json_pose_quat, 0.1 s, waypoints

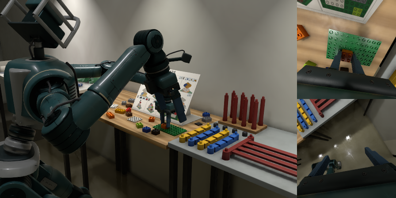R 347 -470 321, 34 0 -94, 0 -100 0, 110. L 619 124 30, 1 0 -100, 33 -94 0, 30. Base. Camera -17 -1174 584, 37 89 -28, 92 -39 -1
{"right": {"position": [0.347, -0.470, 0.321], "rotation": [0.001, 0.985, 0.000, 0.170], "gripper": 0.110}, "left": {"position": [0.619, 0.124, 0.030], "rotation": [0.001, 0.986, 0.168, 0.007], "gripper": 0.030}, "base": [0.000, 0.000, 0.000]}

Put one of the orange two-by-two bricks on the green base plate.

{"right": {"position": [0.348, -0.469, 0.321], "rotation": [0.001, 0.986, 0.000, 0.168]}, "left": {"position": [0.618, 0.125, 0.021], "rotation": [0.000, 0.986, 0.166, 0.005], "gripper": 0.000}}
